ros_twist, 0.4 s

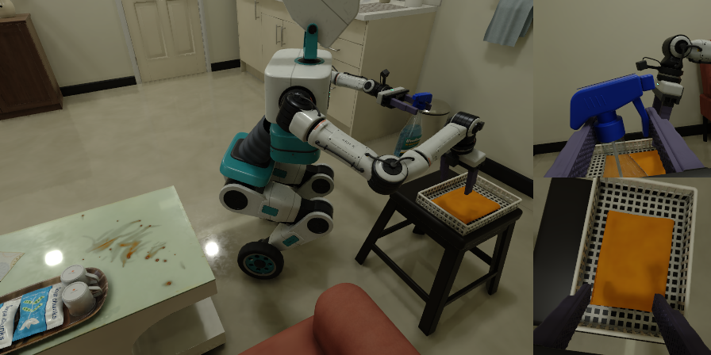R 599 -140 161, 26 21 -94, 61 -79 -1, 80. L 495 106 318, 63 -78 0, -78 -63 0, 62. Base. Camera 132 -1101 822, -16 79 -59, 98 18 -2

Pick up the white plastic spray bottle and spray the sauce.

right_twist: {linear: {x: 0.080, y: 0.055, z: -0.010}, angular: {x: 0.00, y: 0.01, z: 0.01}}
right_gripper: {position: 0.080}
left_twist: {linear: {x: 0.000, y: 0.000, z: 0.000}, angular: {x: 0.00, y: 0.00, z: 0.00}}
left_gripper: {position: 0.059}
cmd_vel: {linear: {x: 0.000, y: 0.000}, angular: {z: 0.000}}
